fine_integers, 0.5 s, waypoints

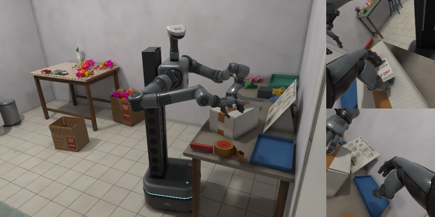R 447 -370 243, 45 21 -87, 79 37 49, 52, tips 17 12 123, 27 81 125, 6 81 124, -16 81 121. L 445 -62 176, 7 10 -99, 58 81 13, 65, tips 17 -7 124, 27 -90 125, 6 -87 124, -17 -96 121. Base. Camera 384 -1630 820, -24 88 -40, 97 24 -5
44692,-36968,24270,15027,23620,6274,5193,1673,1232,12340,2665,8096,12486,560,8055,12437,-1565,8110,12087,44470,-6204,17603,9430,29524,1881,6503,1670,-681,12361,2747,-8956,12473,560,-8713,12443,-1700,-9608,12103,0,0,0

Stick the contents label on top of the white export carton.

44759,-36900,24302,15028,23623,6260,5186,1678,1200,12339,2661,8088,12442,560,7983,12391,-1533,8041,12084,44855,-4607,16901,9506,29546,1786,5951,1723,-960,12349,2743,-8503,12438,560,-8687,12439,-1661,-8785,12099,-1,0,7
